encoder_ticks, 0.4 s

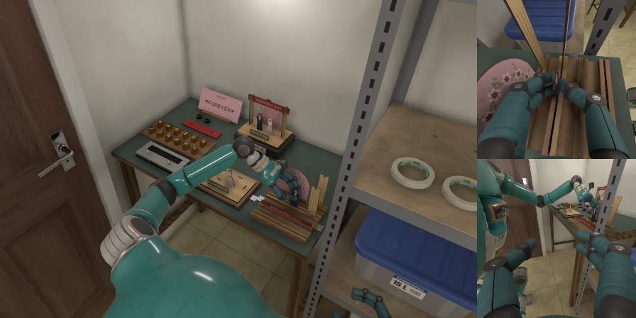R joints 15 21 49 135 -58 96 -138, 299 -238 112, 26 96 -9, 97 -26 3, 60, tips 0 -39 145, 12 38 146, -12 38 146. L joints 75 46 -23 94 88 -73 49, 590 46 67, 16 -76 -64, -99 -11 -11, 0, tips 0 8 145, 12 -6 147, -12 -6 146. Torso joints 354. Base. Camera -193 -252 951, 62 41 -66, 55 -83 0
2219,2291,2608,3578,1391,3136,478,60,0,-39,145,12,38,146,-12,38,146,2898,2568,1788,3119,3044,1212,2606,0,0,8,145,12,-6,147,-12,-6,146,354,0,0,2048

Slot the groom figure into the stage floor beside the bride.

2218,2291,2609,3579,1391,3136,477,61,0,-39,145,12,38,146,-12,38,146,2933,2580,1800,3127,3060,1185,2638,0,0,-22,124,12,19,132,-12,15,133,354,0,0,2048
